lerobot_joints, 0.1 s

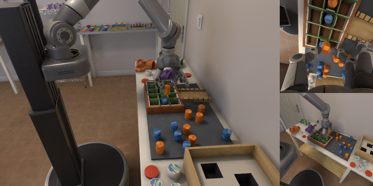R joints -24 47 -52 113 38 55 -71, 538 -150 973, 1 0 -100, 100 -3 1, 27, tips 0 -27 175, 30 95 176, 0 23 178, -30 100 175. Torso joints 865. Camera 198 -930 1453, 20 82 -53, 97 -26 -4
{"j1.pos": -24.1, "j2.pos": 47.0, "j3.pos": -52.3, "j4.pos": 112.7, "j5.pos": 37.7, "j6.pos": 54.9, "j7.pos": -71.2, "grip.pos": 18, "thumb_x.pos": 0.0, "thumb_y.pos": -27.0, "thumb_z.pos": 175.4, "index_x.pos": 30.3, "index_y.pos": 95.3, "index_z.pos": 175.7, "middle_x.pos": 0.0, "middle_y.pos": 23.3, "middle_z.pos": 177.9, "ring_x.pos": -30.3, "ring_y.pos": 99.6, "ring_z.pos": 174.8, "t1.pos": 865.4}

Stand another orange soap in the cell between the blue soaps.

{"j1.pos": -27.7, "j2.pos": 46.6, "j3.pos": -51.9, "j4.pos": 114.6, "j5.pos": 38.6, "j6.pos": 53.2, "j7.pos": -71.5, "grip.pos": 8, "thumb_x.pos": 0.0, "thumb_y.pos": -20.6, "thumb_z.pos": 173.3, "index_x.pos": 30.3, "index_y.pos": 94.9, "index_z.pos": 175.9, "middle_x.pos": 0.0, "middle_y.pos": 11.5, "middle_z.pos": 174.0, "ring_x.pos": -30.3, "ring_y.pos": 99.4, "ring_z.pos": 175.0, "t1.pos": 865.8}
